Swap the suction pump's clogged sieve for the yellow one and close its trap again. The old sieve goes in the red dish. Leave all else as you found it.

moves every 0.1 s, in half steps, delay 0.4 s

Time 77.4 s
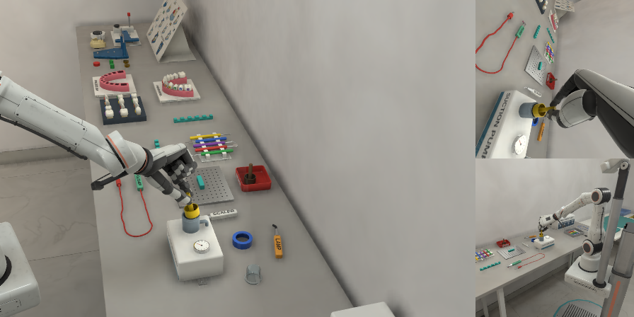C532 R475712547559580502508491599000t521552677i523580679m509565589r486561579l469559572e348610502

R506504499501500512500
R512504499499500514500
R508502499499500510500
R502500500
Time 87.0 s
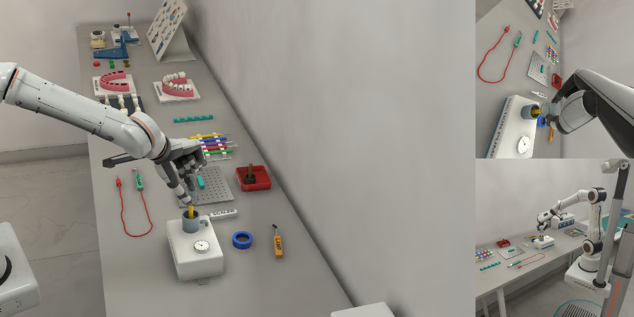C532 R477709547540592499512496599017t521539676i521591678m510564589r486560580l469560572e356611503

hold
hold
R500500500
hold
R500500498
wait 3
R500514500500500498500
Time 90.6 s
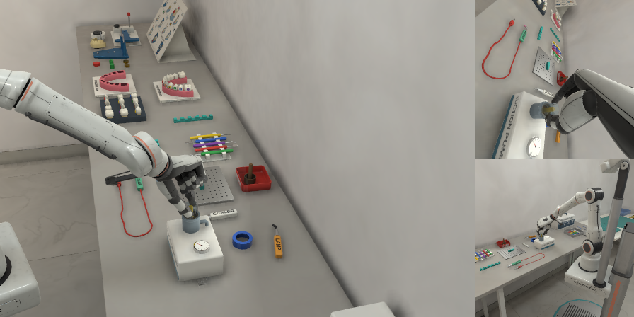C532 R477721547539592499511496599018t521539676i521591678m510564589r486560580l469560572e362612504

R500486498t500491500i500509500m500498504r500500504l501497503
R498472500t501487500i500513500m500499505r500498505l500498504
R498458500t501491500i500511500m499499508r500496506l501497508
R498452500500502500500m499500509r500498508l500500505
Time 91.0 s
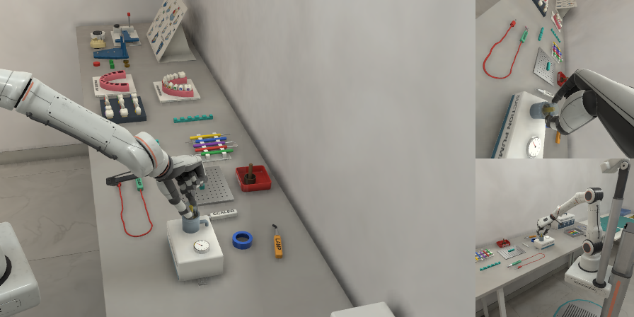C532 R477721547539592500510496599021t520537676i521594678m510564589r486560580l469560572e363612504

R498462498m499500509l501499503
R498476500m500499507r500501505l501500502
R500490500m500500503r500500503l501500502
R500494500m500500502r500500503l500500502
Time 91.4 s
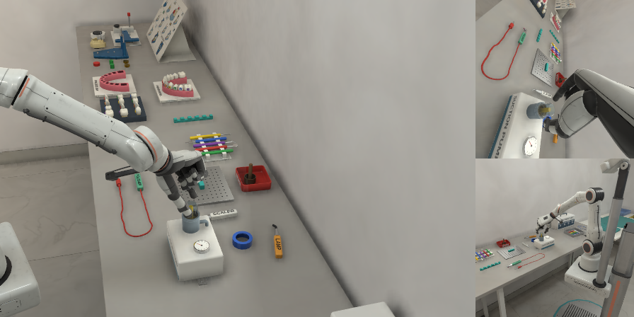C532 R478714547540592500510496599038t521526676i521607678m509563596r486557586l469556578e359611504

R500496498l500500503
hold
hold
Rl501499501
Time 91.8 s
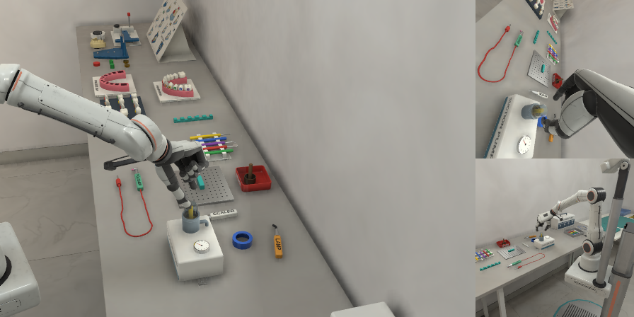C532 R477710547539592499511496599038t522525676i521608678m509562604r486557592l470557581e357611503

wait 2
Rt500499500i500502500m500500501
Rt500490502i501511502m499501517
Rt500476502i502525502m498514545
Rt500468500i508530500m498554566
Rt500470497i506526497m498585553
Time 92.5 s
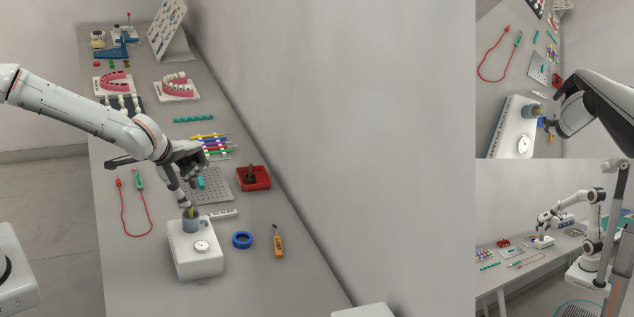C532 R478710547539592499511496599038t522525676i521608678m509562605r486557594l470555585e357611503

Rt500481497i509517497m502571526
Ri506509498m503534503
Rm503511499
Rm501504500
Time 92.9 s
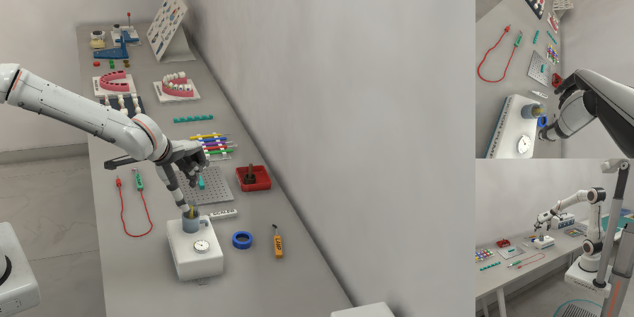C532 R478710547539592499511496599110t521494677i528640679m506610674r486557594l470555585e357611503

R498492500t500505501i500494501m500494500
R500482500500500502500t500510501i500488501m500487500
R514490501501496506500t500515501i500487500m500488500
R539514504499490512500t500513500i500489499m500489500
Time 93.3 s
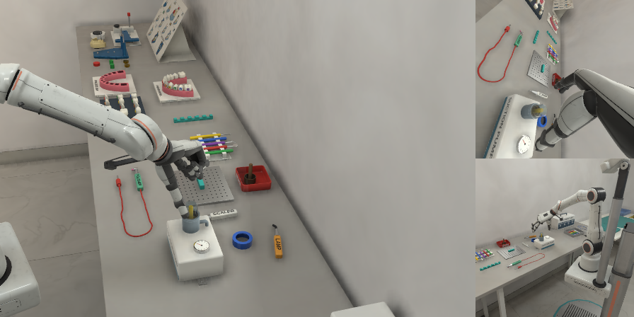C532 R478710547539592499511496599137t521485675i534649677m509648678r486557594l470555585e357611503

R561540508498486518500t500512500i500489500m500488500
R569554509496484520500t500512500i500487500m500488500
R569560509496484520500t500513500i500486500m500488500
R567558512498484518500t500502500i500499500m500499500
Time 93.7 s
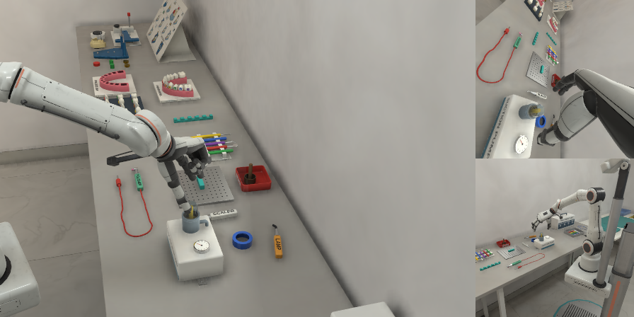C532 R481709548535594501508496600113t522500677i533634678m509635678r486557594l470555585e364612504

R565554512498484518500t500507500i500498500m500497500r500500498l500500498
R561552508498486516500t500501500i500497500m500497500r499500500l500500501
R557550509498486516500t500504500i500495500l500500501
R553544507499488514500t499500500i500499500m500499500r500500501l500500501
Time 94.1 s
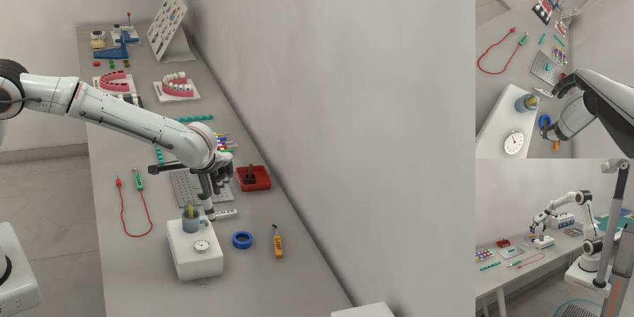C532 R496722550519598501495500600086t522513677i533619678m509621678r486557594l470555585e392623507

R547538508499490510500t500508500i500497500m500497500r500500498l501500498
R535528505499492506500t500501500i500499500m500498500r501500500l501500500
R518514504498496504500t500503500i500497500l501500500
R508506501t500498500i501500500r500500501l500500501
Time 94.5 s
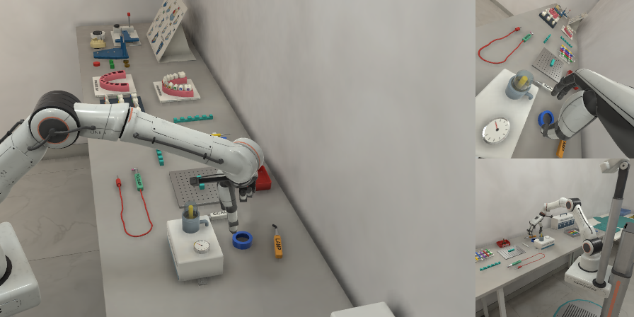C532 R508734552505600501484500599082t522515677i533617678m509618678r485557594l469555585e415643509

R504502502500500500500
R504502500i500501500
hold
hold
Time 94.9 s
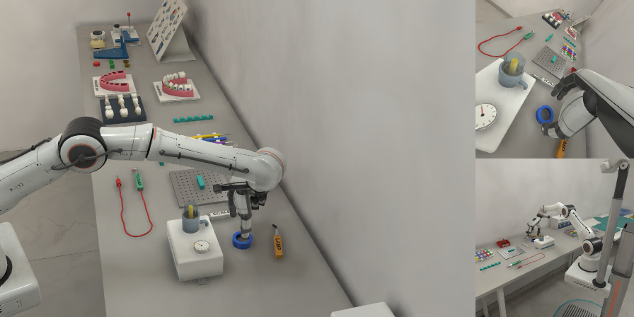C532 R513739553500600500480500598077t521518677i534615678m509617678r486557594l470555584e423654510

hold
hold
hold
R498506500500498500500t500505500i500495500m500495500
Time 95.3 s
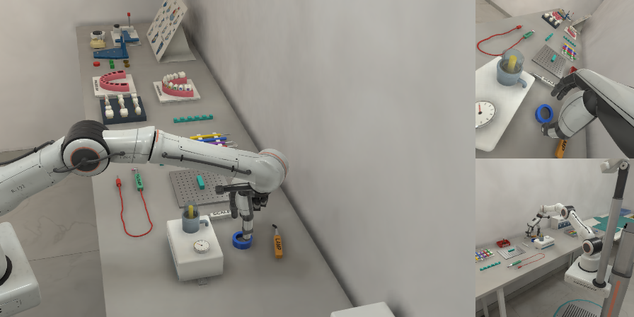C532 R513739553500600500480500598078t521517677i534616678m509617678r486557594l470555585e424655511

R500518500
R500530500i500495500m500495500
R500538500t500504500i500495500m500495500
R498538498t500504500i500495500m500495500
R498534500i500495500m500495500
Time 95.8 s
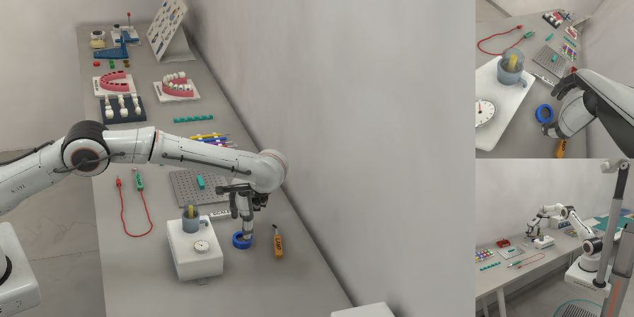C532 R514741553500600500479500598071t521520677i534612678m509613678r486557594l470555585e424656511

R498524500t500504500i500495500m500495500
R498516500t500504500i500495500m500495500
Rt500504500i500495500m500495500
Rt500504500i500495500m500495500
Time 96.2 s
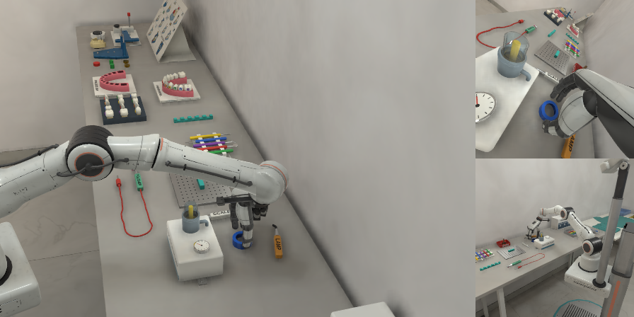C532 R514749553500600500479500598061t522525677i534607678m509607678r486557594l470555585e426659511

R498498498t499500500i500499500m501500500
Rt501514497i499495499m500495498r500500498l500500498
Rt502529493i499488497m499488496r500500496l501500496
Rt504539489i498482496m499482494r500500496l501501496
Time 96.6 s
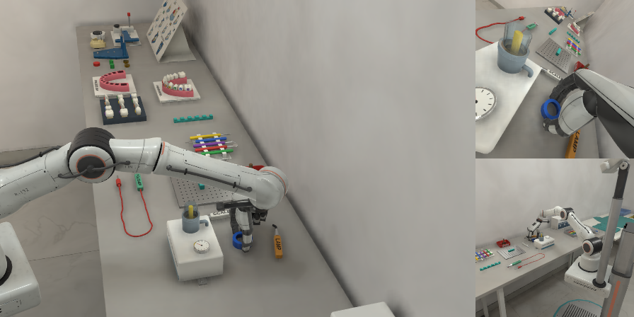C532 R514752553500600500479500598053t522528677i534601678m509602678r486557594l470555585e426660511

Rr500500496l501501496
Rt503537489i498480495m500480493r500500496l501501496
R498496500m499481494r500500496
R498488500r500501496l501501497
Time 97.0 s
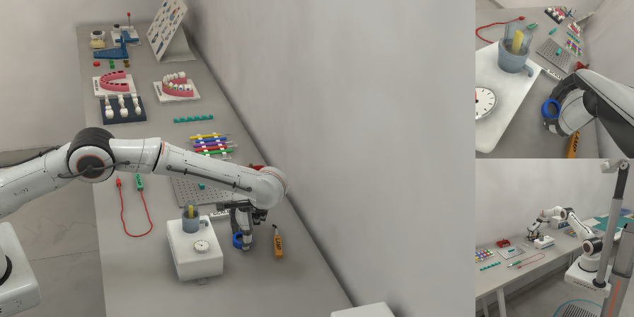C532 R514752553500600500479500598049t522531676i534601678m509601678r486557590l470556581e426660511

R498476500500498500500r500501496l500501497
R496454500500494500500
R494434499500490500500r499501496l500501497
R490414499500484500500
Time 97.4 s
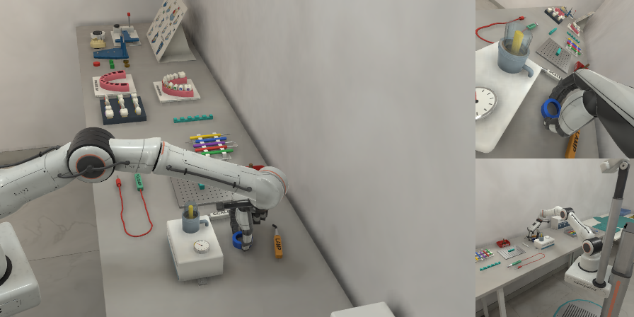C532 R514751553500600500479500598048t522531676i534601678m508601677r486557586l470557577e426660511

R482406498500482500500
R472404497500480500500r500502499l500501499
R459408494498480502500
R443416489498478502500
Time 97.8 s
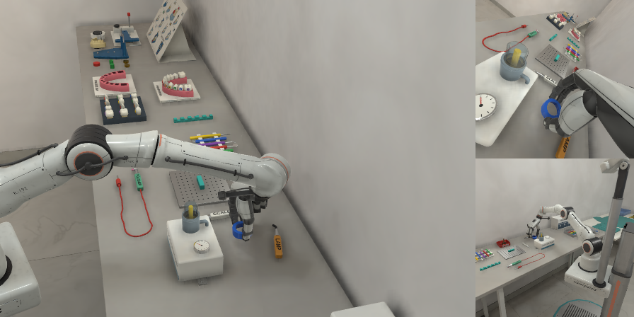C532 R513738552500600500472500596048t522531676i534601678m508601677r486558581l469558573e425658511

R429430489500478502500i497480495r499502499
R416444486500480504500
R408454485498480504500
R414464486498482504500
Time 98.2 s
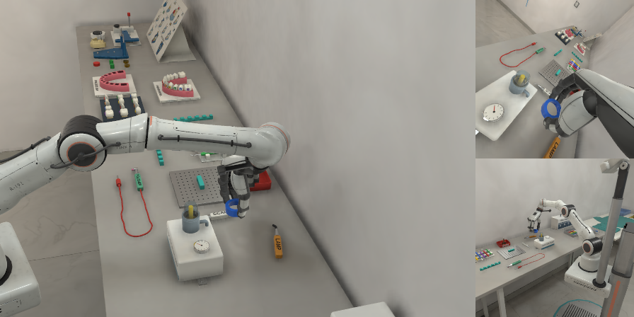C532 R505718551502600500457500590048t522531676i534601678m508601677r486560580l469559573e420649511

R425474489498484504500
R441496490498486504500
R459514494498488504500
R480520496
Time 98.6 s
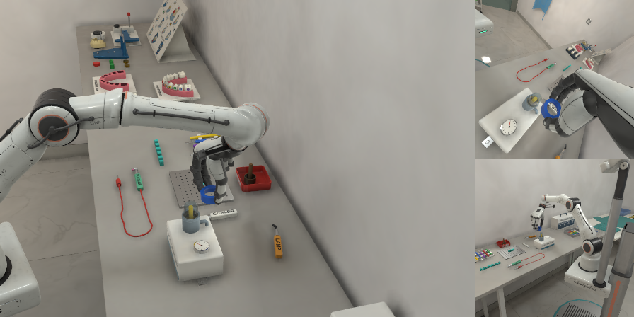C532 R487708548502600501444500583048t522531676i534601678m508601677r485561580l469559572e406633510

R492514499498496502500
R496508498500498502500
hold
R498502498
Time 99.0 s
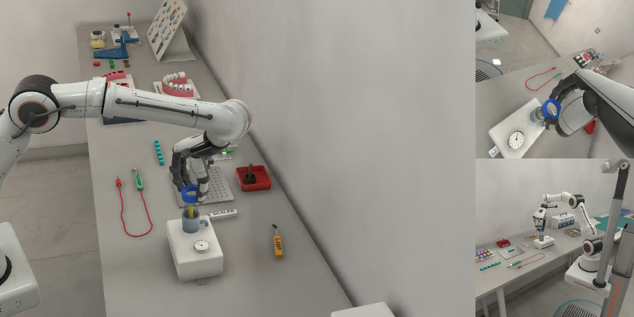C532 R478709547501600500438500578048t522531676i534601678m508601677r485561580l469559572e401629510

hold
hold
hold
R496504500
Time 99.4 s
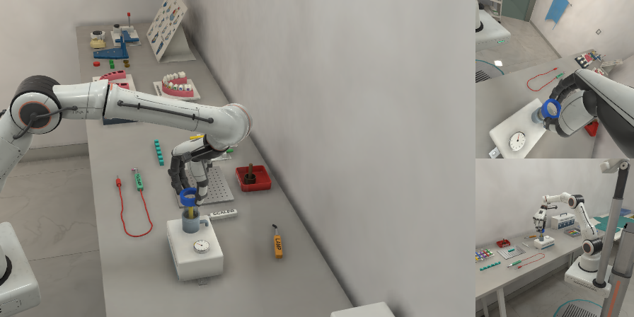C532 R478711547500600500437500578048t522531676i534601678m508601677r485561580l469559572e401629510

R496512500
R496520500
R498522500
R498524500
R498524498
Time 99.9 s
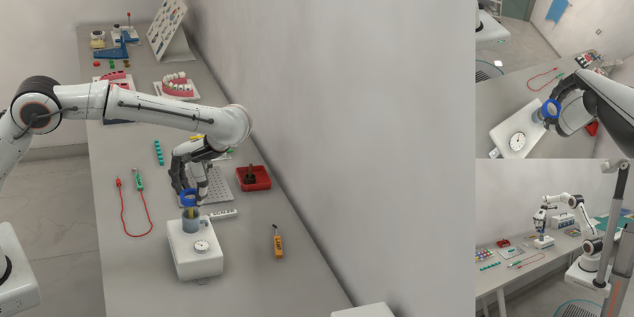C532 R478712547500600500437500578048t522531676i534601678m508601677r485561580l469559572e402630510

R498524498
R500520498
R498516500
R498514500
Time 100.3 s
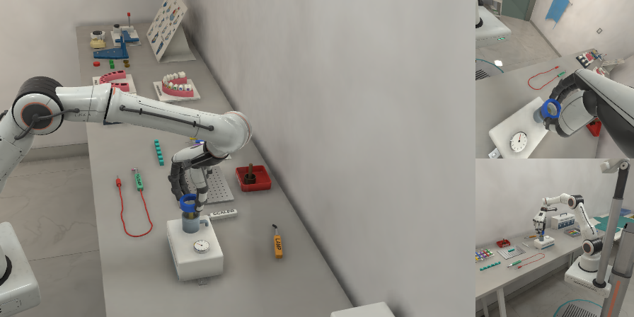C532 R478717547500600500437500578048t522531676i534601678m508601677r485561580l469559572e402630510

R498510500
R498508498
R498506498
R498506500
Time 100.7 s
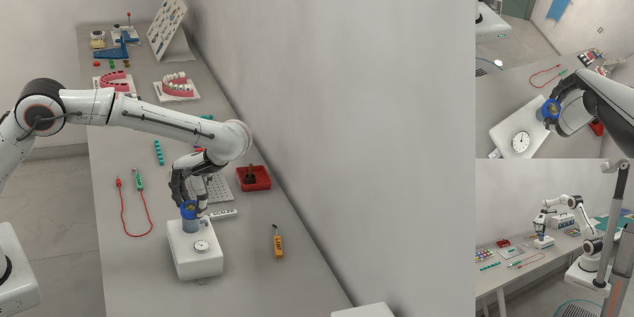C532 R478722547500600500437500578048t522531676i534601678m508601677r485561580l469559572e403631510

R498502500
hold
hold
R498498500
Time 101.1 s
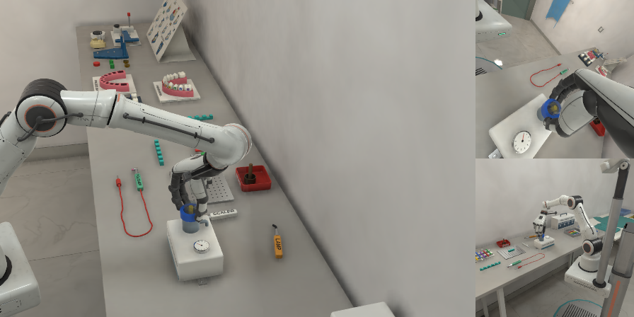C532 R478724547500600500437500578048t522531676i534600678m508601678r485561580l469559572e404631510

R498494500
R498494498
hold
R498496498
R498498498
R498502500
R498504500
hold
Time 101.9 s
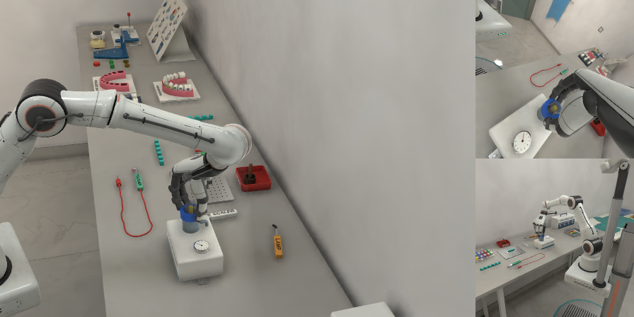C532 R478724547500600500437500578048t522531676i534600678m508601678r485561580l469559572e404631510

hold
R498500500
R500498502
R498498502
hold
R496498500
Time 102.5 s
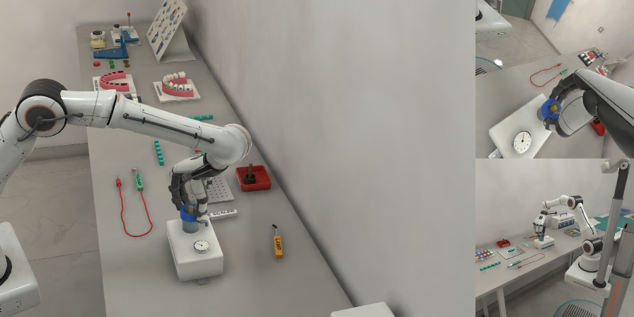C532 R478724547500600500437500578048t521531676i534600678m508601678r485561580l469559572e404631510

R494498501
hold
hold
R496500498
R496500496
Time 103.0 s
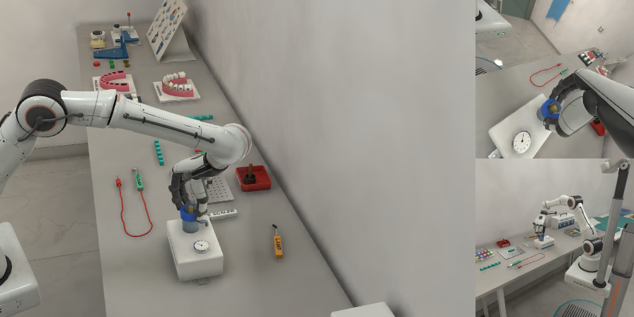C532 R478724547500600500437500578048t522531676i534600678m508600678r485561580l469559572e403631510

hold
R498498498
R500498498
hold
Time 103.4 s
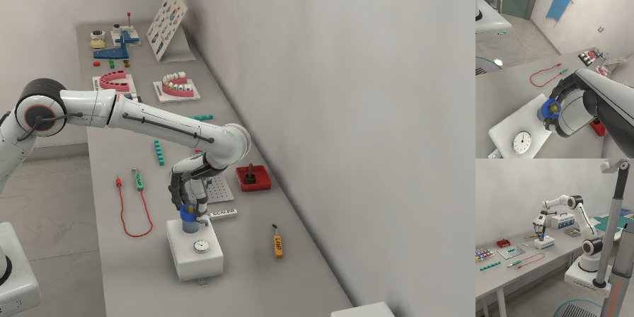C532 R478724547500600500437500578048t521531676i534600678m508600678r485561580l469559572e403631510

R500500498
R500500500
R500498502
hold
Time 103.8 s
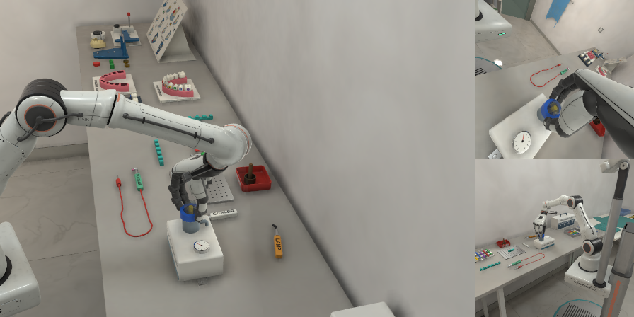C532 R478724547500600500437500578048t521531676i534600678m508600678r485561580l469559572e404631510

R498502500
R496502498
R496502498
hold
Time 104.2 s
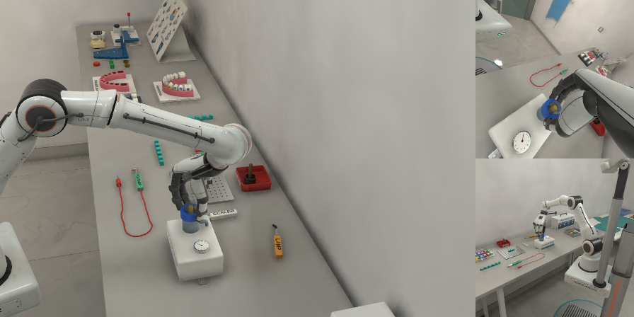C532 R478724547500600500437500578048t522531676i534600678m508600678r485561580l469559572e404632510

hold
R500500500
R502498502
R500498502
R496498504
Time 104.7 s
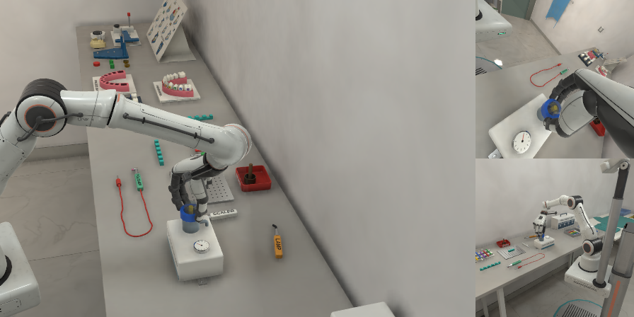C532 R478724547500600500437500578048t521531676i534600678m508600678r485561580l469559572e404631510

R494498503t501537490i497480495m501482494
hold
R494498501
R494500499
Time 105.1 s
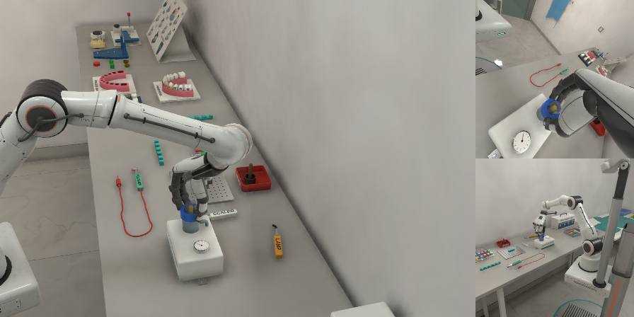C532 R478724547500600500437500578048t522531676i534600678m508600678r485561580l469559572e404632511

R494500497
R495498494t504539489
R497498494
R500500496
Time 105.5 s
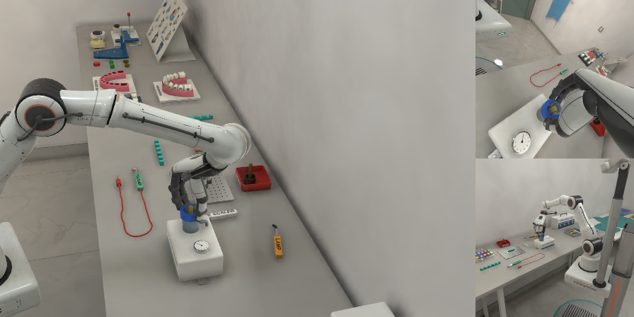C532 R477724547500600500437500578049t520530677i533599678m510600678r485561580l469559572e403631510

R502500496
R504498496
R504498498
R504500500t506538489
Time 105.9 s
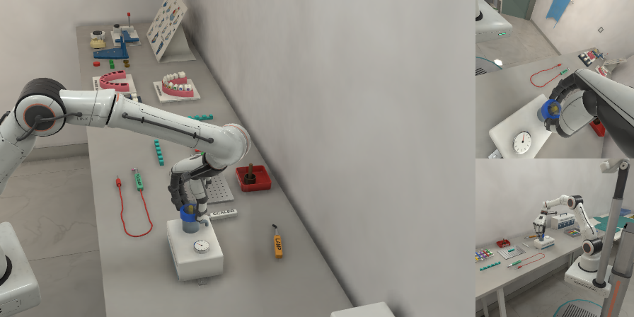C532 R477724547500600500437500578049t519530676i533599678m510600678r485561580l469559572e403631510

R502500502
hold
R498500500
R496502498
